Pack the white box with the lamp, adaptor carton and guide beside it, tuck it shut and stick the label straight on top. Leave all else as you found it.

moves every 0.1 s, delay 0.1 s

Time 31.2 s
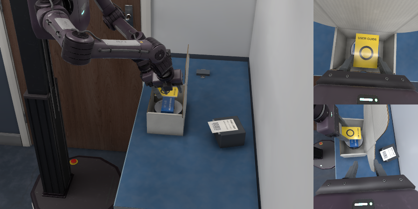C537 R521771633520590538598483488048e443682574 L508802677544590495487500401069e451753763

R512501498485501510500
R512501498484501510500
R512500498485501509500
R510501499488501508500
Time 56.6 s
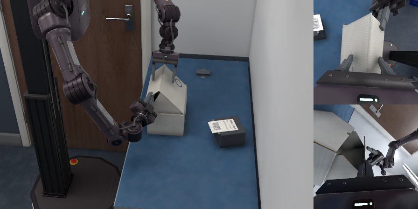C537 R497790657532482593435425508009e432735589 L509789680488594467401492512077e491699768

hold
hold
R497500496e500502504
R494502487
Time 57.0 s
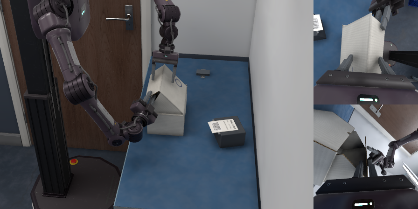C537 R497790656532482593435424508015e432736589 L509789680488594467401492512077e491699768

R493504478502502501500
R494505472505505503500e472519508
R497506473508508505500e469523513 L500501501500500497492
R501505479510510506500 L499504501499500491500
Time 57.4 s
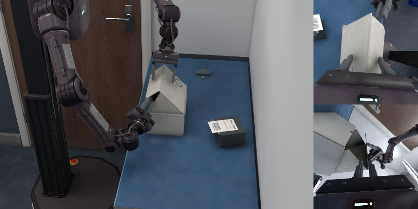C537 R495792645539477589439421507015e422742592 L509789680489594467401493512077e491698768

R505505485511511507500 L499505501498500488487
R507504487512511507500 L500505501498500488500
R509505487511511507500 L501505501498500488483
R512506487510512508500 L501506501499499487500
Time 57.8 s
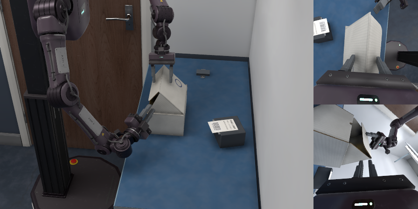C537 R498795638556468576448414502015e414750600 L509791680506593464401510512060e490700773

R517506488508513509517 L499508501499499486496
R521508489507512509500 L498509501498500485500
R526509489505512510500 L497511501498500485500
R531511491503513512500 L495513501498500485500e497508503
